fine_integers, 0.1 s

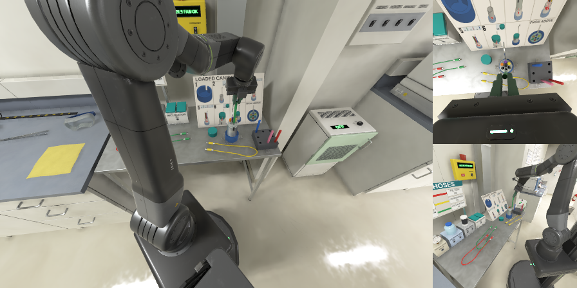R 229 -496 284, 27 -21 -94, -60 -80 1, 10. Base. Camera -114 -53 664, 46 -43 -78, -68 -73 0
22863,-49559,28404,28365,-9371,4949,1041,0,0,0

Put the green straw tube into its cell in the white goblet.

24730,-49567,27600,28410,-9408,5009,41,14,3,1
